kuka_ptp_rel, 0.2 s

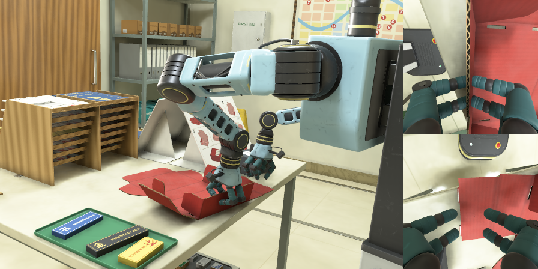R joints 45 50 -68 90 71 -70 -54, 463 -235 25, 0 17 -98, 2 98 17, 38, tips 19 -27 112, 19 27 112, -19 27 112, -19 -27 112. L joints 85 14 -126 99 70 -55 -87, 392 34 22, 11 0 -99, 99 -2 11, 0, tips 19 6 107, 19 -6 107, -19 -6 107, -19 6 107. Torso joints 773. Base. Camera -336 911 516, 67 -70 -23, -72 -70 5

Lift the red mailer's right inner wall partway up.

R: PTP_REL {A1 0.08, A2 -0.15, A3 0.02, A4 -0.17, A5 0.02, A6 -0.07, A7 -0.05}
R: GRIP(38.1)
